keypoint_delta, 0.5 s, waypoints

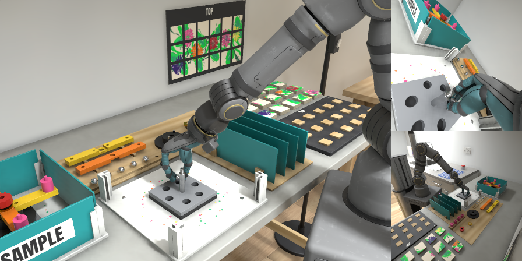R -42 444 691, 0 100 0, -93 0 36, 9, tips 12 28 105, 20 48 105, 6 51 106. Base. Camera 478, 0 43 90, 100 0 0

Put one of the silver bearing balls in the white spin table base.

R502503501504500499495500502t500499500i500502500m500501500 B500500500
